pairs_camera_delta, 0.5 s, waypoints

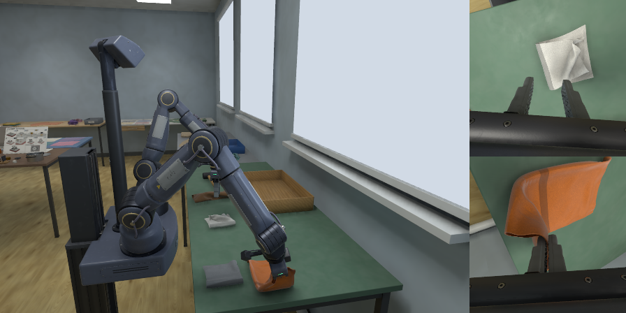R 145 380 947, 20 69 69, -17 -67 72, 3. L -86 179 1379, -1 99 15, 10 -15 98, 38. Base. Camera 688, 0 -97 -25

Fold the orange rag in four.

R: position x=-7 y=-22 z=+31 rotation rx=-18.4 ry=+0.9 rz=-3.6 grip=-3 | L: position x=+0 y=+0 z=-1 grip=+1 | base forward=+0 left=+1 turn_left=+0.0
